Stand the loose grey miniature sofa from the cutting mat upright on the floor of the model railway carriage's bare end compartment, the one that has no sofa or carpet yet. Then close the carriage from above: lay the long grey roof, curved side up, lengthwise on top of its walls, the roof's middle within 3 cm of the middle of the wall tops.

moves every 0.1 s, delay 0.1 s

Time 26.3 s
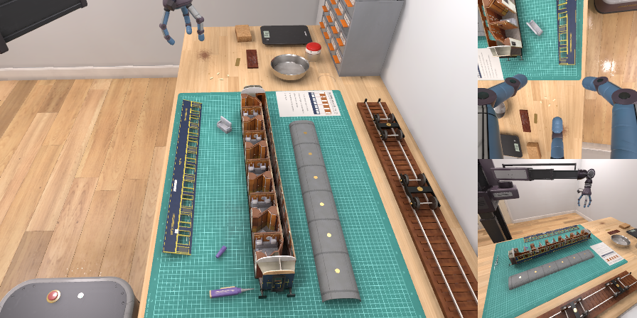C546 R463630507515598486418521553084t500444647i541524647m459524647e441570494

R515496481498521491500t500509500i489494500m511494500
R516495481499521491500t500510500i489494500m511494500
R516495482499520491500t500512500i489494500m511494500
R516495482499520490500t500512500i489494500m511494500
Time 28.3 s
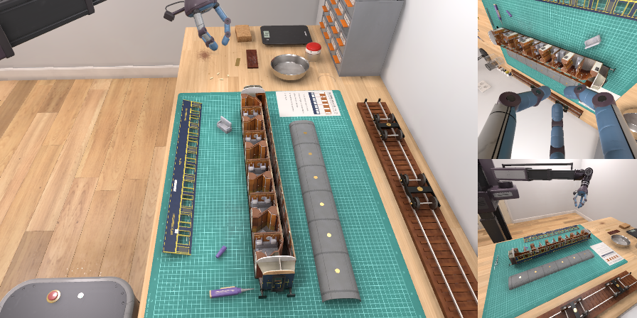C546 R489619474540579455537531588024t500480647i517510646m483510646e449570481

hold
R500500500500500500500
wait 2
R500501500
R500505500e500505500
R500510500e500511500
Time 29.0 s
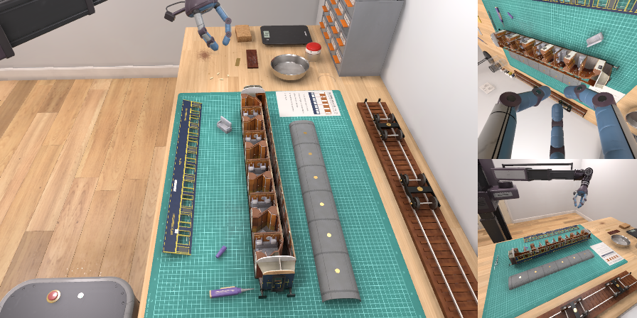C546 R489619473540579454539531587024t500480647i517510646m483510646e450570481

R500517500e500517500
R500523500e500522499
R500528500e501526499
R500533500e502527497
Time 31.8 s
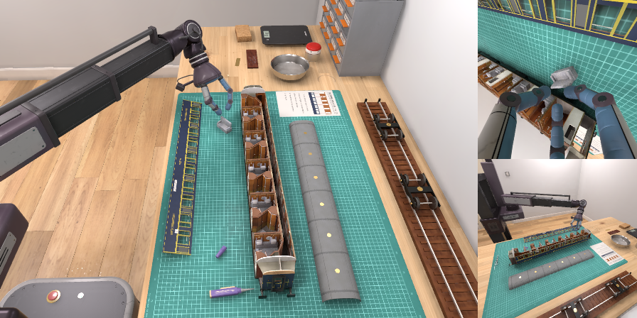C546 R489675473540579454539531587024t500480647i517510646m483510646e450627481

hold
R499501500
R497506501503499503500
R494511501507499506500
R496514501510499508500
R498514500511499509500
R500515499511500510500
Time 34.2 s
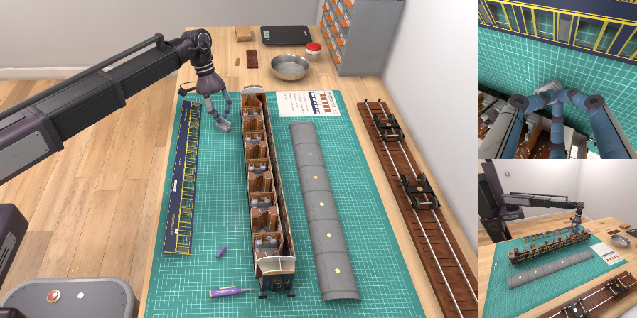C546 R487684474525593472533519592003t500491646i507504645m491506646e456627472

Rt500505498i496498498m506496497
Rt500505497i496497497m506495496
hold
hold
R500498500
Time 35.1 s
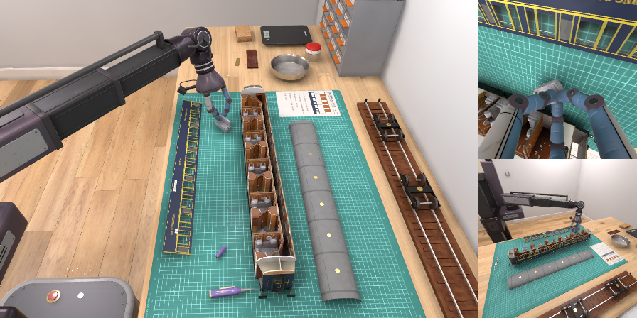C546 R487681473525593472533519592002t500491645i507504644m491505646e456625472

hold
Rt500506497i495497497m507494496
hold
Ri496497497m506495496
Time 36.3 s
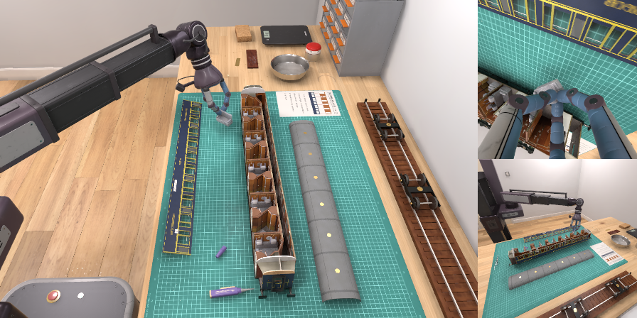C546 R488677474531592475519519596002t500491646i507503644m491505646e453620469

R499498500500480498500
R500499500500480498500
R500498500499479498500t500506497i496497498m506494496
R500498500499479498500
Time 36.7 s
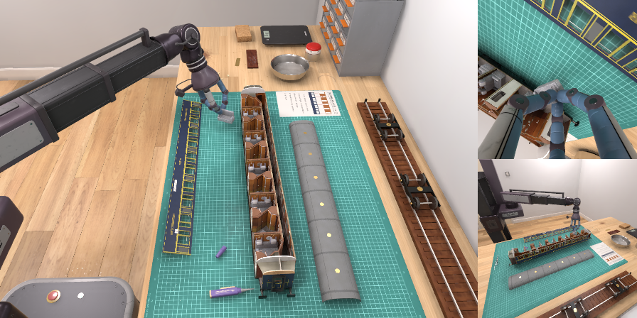C546 R488676474538591484495519598002t500491646i507503644m491505646e448620464

R500498500499479498500i497497498
R500498499499480498500m505495496
R501498499500480498500t500505497
R501498499500479498500
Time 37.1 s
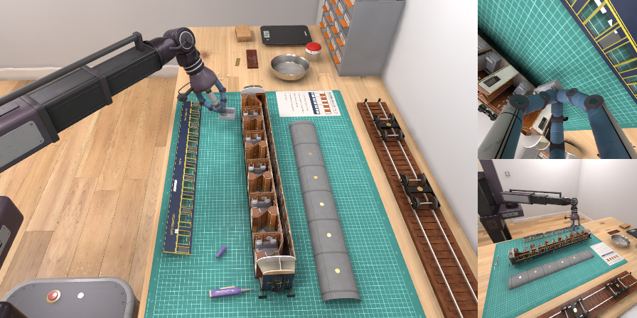C546 R488676474543590493471521593002t500491646i507503645m491505646e445620459

R503499500500482499500
R508500501500488500500
R513501501500495501500t500507497i495496497m507494496
R517502501500499502500
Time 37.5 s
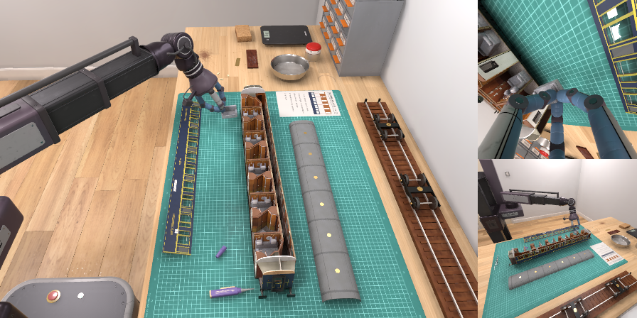C546 R489675474545589503451522585003t500490646i507503644m491505645e445620454

R518502500
R518502498
R515502497499500502500
R511502498499500503500i497497498m506494496
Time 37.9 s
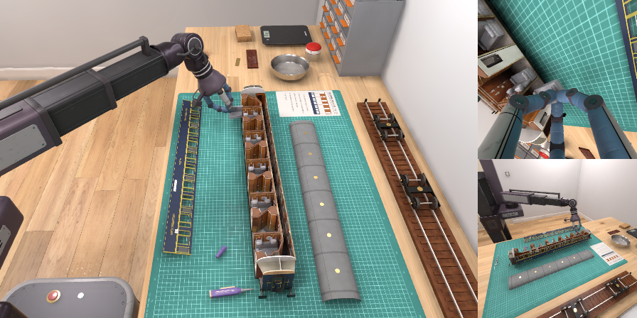C546 R495676474543590503450521584002t500491646i507503644m491505646e452620454

R508503499500500504500
R506503500500500505500
R505503500500500504500t500506497m505495497
hold
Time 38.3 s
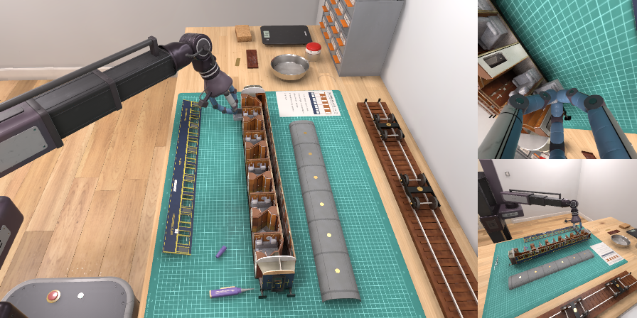C546 R498677474539592503449519584002t500491646i507503644m491505646e457620454

R501501500500500501500
hold
hold
Rt500504498i499498499m503497498
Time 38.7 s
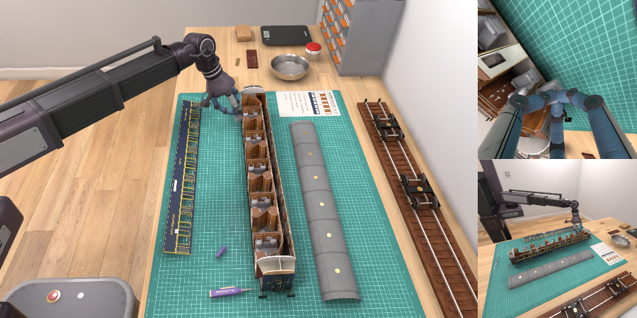C546 R499677474537593503449518584002t500491646i507503644m491505646e459620454

Rt500501500i500499500m501499500
Rt500499500i501500500m499500500
Rt500498500i501501500m499501500
Rt500498500i502501500m498501500
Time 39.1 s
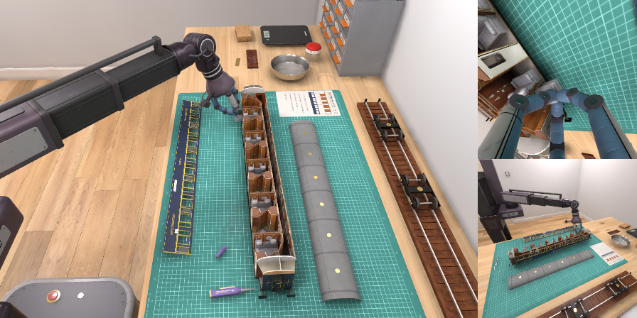C546 R499677474537593503449518584004t500490646i508503645m490505646e459620454

Rt500498500i502502500
Rt500498500
Rt500498500i502502501
Rt500498500i503502501m499501500
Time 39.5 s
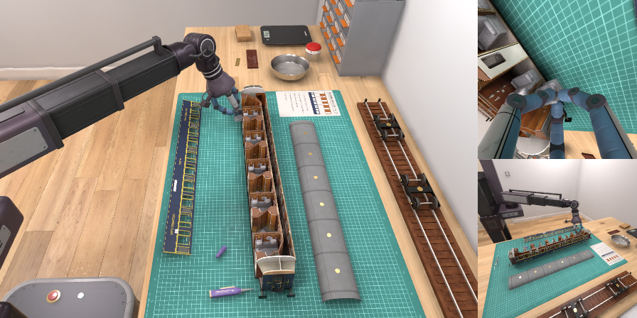C546 R499677474537593503449518584009t500487646i509505645m488506646e459620454

Rt500498500
R497499500500500499500i503502501
R491497500500500497500
R487496499500500495500i501501501
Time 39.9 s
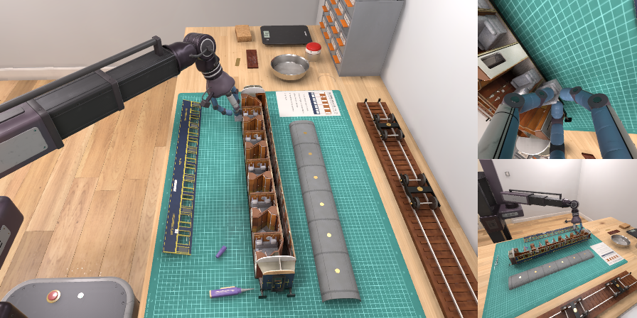C546 R499677474537593503449518584013t500485646i512507646m487507646e459620454

R489497499
hold
hold
hold
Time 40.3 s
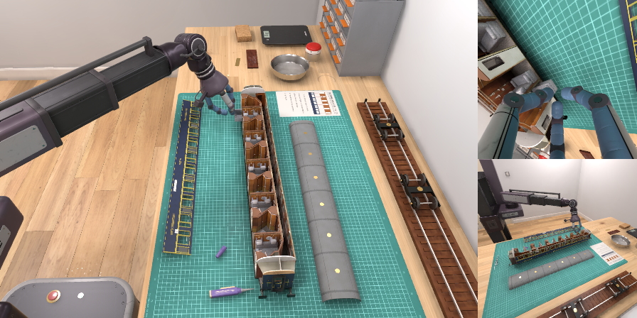C546 R495676473541591503450520584014t500485646i513507647m487507646e453620453

R497496498500500496500t500504500i496498500m504498500
R495492496500500491500
R492488494501500488500t500504500
R492488494501499488500t500503499i495497498m505497498
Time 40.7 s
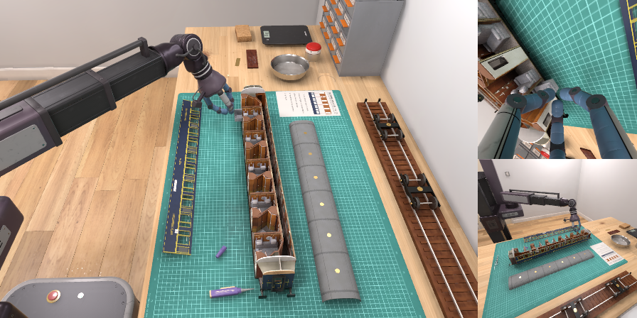C546 R495675473547588503451523584008t500488646i511506647m490506647e450620453

R494491496501499492500t500501500i499499500m501500500
hold
R500499499
hold
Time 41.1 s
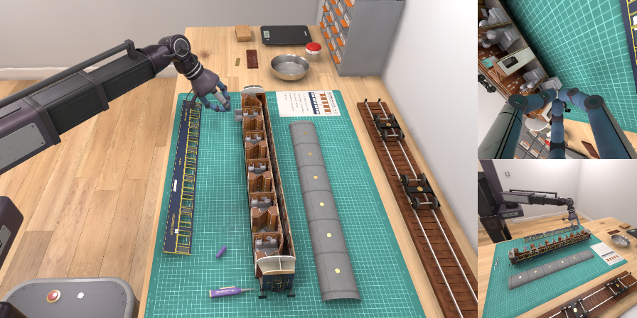C546 R493672471555584504452527584004t500490646i509505647m492505646e443620450

hold
hold
R500505500e500505501
R500513500e500513501
R500522500e500521501
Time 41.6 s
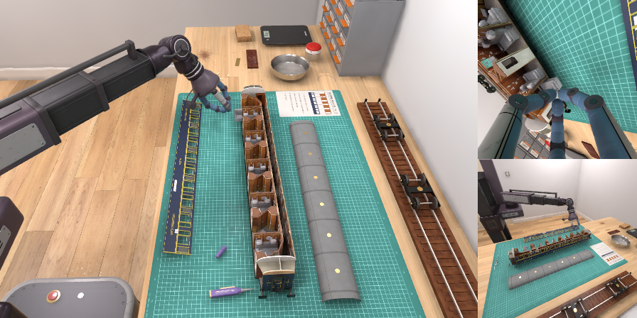C546 R493673471554584504452527584005t500490646i509505647m492505646e443621450

R500525500e500525501
R500522500e500522501
R500514500e500514501
hold
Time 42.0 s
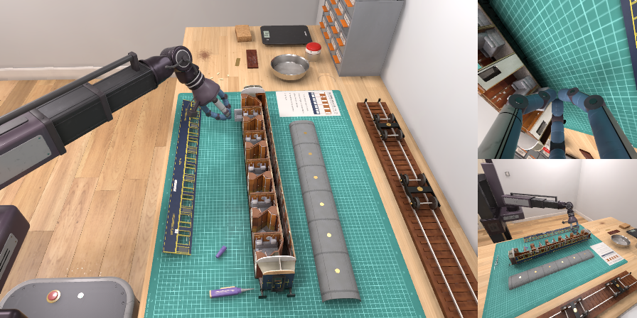C546 R493681471554584504452527584005t500490646i509505647m492505646e443628450

hold
hold
R504499500
R507500501
R510500501
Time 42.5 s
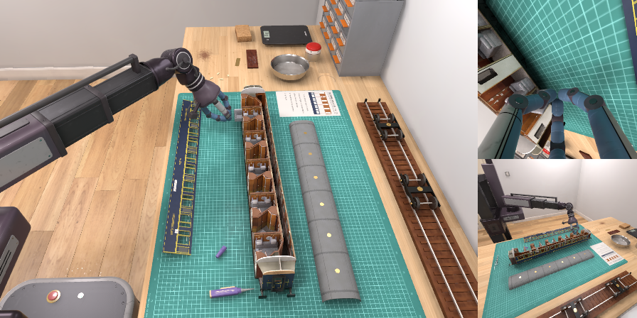C546 R494681471555584504453527584005t500490646i509505647m492505646e443630450

R511500501
R511500500
R511500501
R511500501
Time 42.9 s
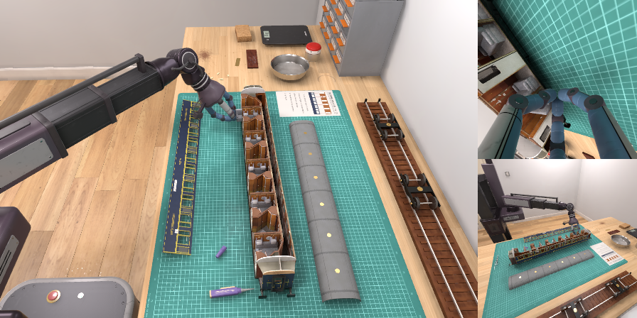C546 R497682471554584504452527584005t500490646i509505647m492505646e447630450

R510500501499501500500
R507500500
hold
R501500500500500500500
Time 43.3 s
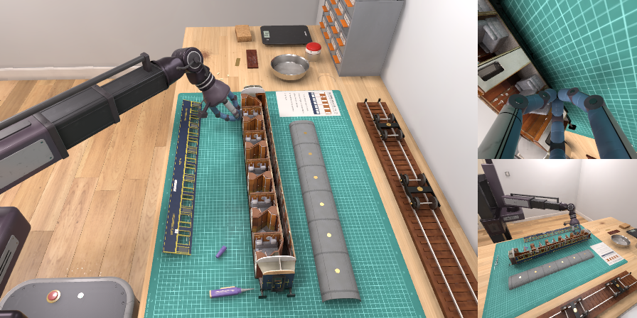C546 R501682472554584503453528584005t500490646i509505647m492505646e450630451

hold
hold
R488493499501500494500
R478486498502500489500
R476479498502500483500
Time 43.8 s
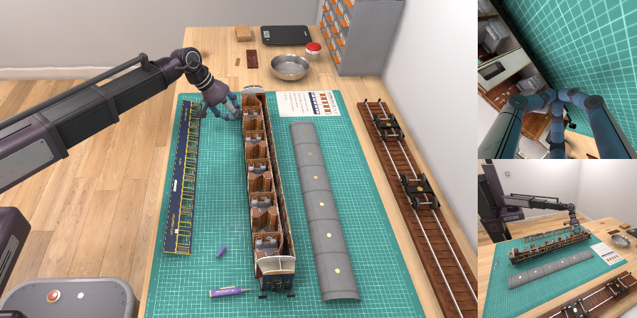C546 R499680471557582503454529584005t500490646i509505647m492505646e449630451

R484476499501500482500
R492478500501500484500
R496482501501500488500
R498489500501500493500
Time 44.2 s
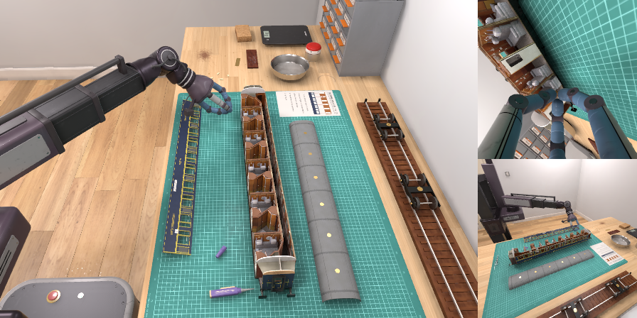C546 R494672471572569504461536585005t500490646i509505647m492505646e435630449

hold
hold
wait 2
R501490498502503494500t500494500i505503500m494503500
R502480495505507488500t500488500i510506500m489506500
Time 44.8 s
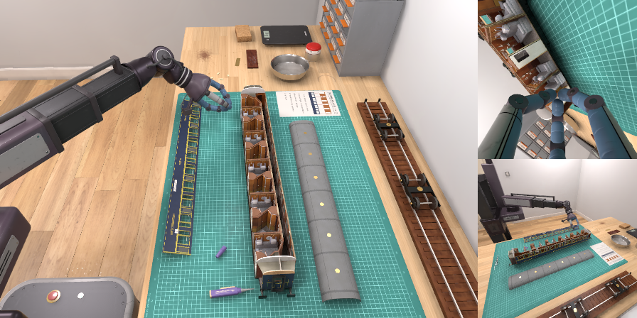C546 R494670471575566505462537585005t500490646i509505647m492505646e432630448

R502472493507510483500t500484500i514509500m485508500
R503470492508511483500t500482500i516510500m484509500
R505472492510513484500t500485500i515509500m486508500
R508476491512514486500
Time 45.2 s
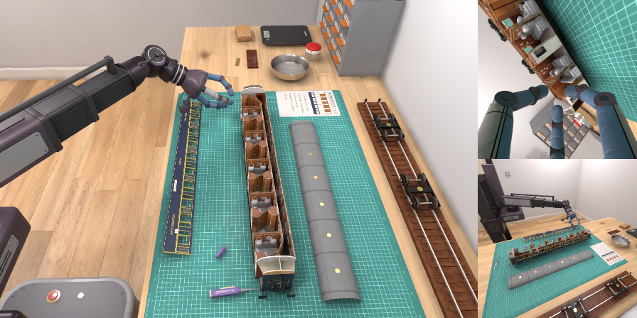C546 R495662469585552501477536590035t500474646i521512647m478513646e427630448

R510481490513515489500
R512485488513516491500i502501500
R513488488514516492500
R513490488515516493500
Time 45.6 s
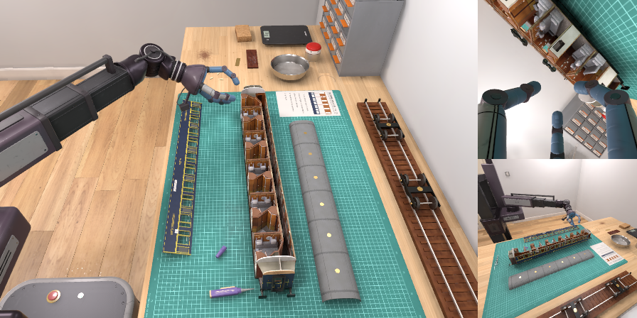C546 R498654465591540492499524597056t500464646i531518647m469518646e427630450

R513492488515516494500
R514494488515516494500
R514495488515516494500
R515495488515516494500
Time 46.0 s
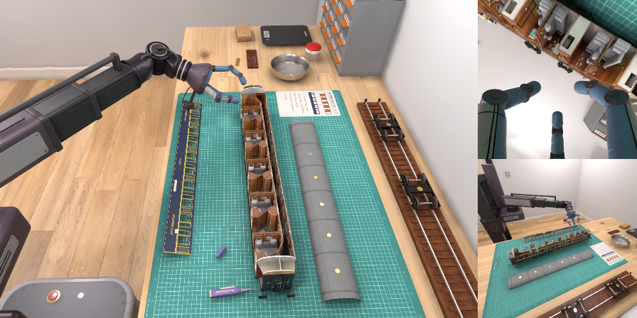C546 R503651460592535480519505598056t500464646i531518647m469518646e431630453

R514496488515516494500
R515497488515516494500
R515497487515515494500
R515498488514515493500
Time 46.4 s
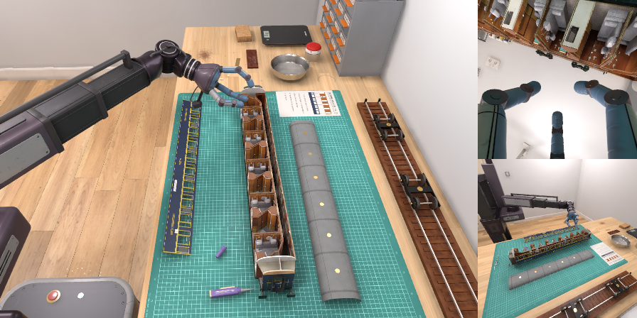C546 R508650455589532468538485591056t500464646i531518647m469518646e438630455

R515498488514515493500
R515499488514516492500
R515498487515516492500
R515499487515516492500
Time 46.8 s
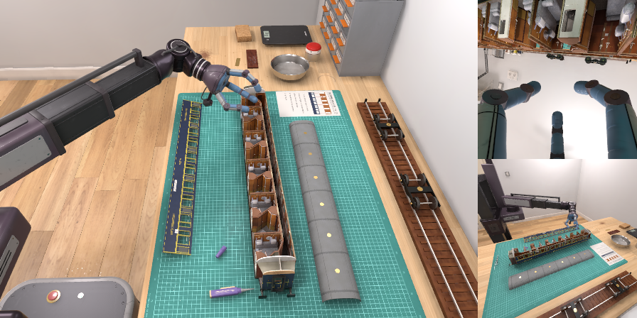C546 R513649451585531457552466578056t500464646i531518647m469518646e445630458

R515499488514515492500
R515500488514515492500
R516500487514515491500
R516500487514516491500
